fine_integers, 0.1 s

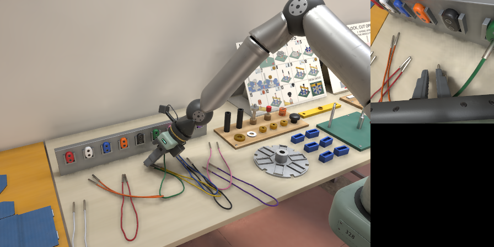R 395 -521 26, 61 -28 -74, -73 -56 -39, 13. Camera 663 232 606, -40 -77 -49, -89 46 0
39486,-52127,2575,-24828,14338,-11033,1258

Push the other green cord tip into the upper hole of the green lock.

39072,-52378,1922,-26157,14590,-10547,1319
